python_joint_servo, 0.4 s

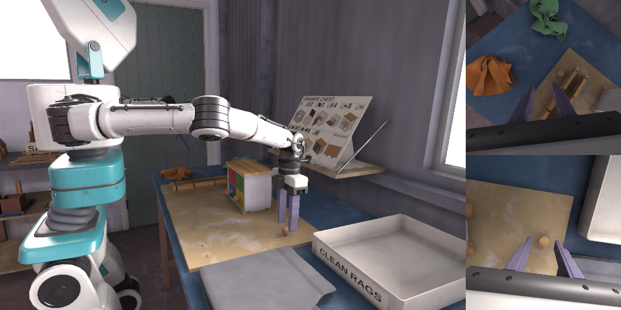R joints 94 29 -115 56 106 -73 -156, 601 -275 55, 0 0 -100, -1 -100 0, 52. L joints 96 80 -92 130 67 -81 -81, 448 363 181, 45 14 -88, 68 -69 24, 40. Torso joints 365. Base. Camera 168 -932 448, 35 91 -22, 93 -36 0
right.servo_j([1.634, 0.501, -2.015, 0.977, 1.857, -1.268, -2.717])
right.gripper.move(0.052)
left.servo_j([1.674, 1.395, -1.603, 2.262, 1.178, -1.422, -1.412])
left.gripper.move(0.040)
torso.move(0.365)
base.move(0.000, 0.000, 0.000)

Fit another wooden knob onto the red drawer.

right.servo_j([1.601, 0.502, -2.006, 0.965, 1.849, -1.238, -2.725])
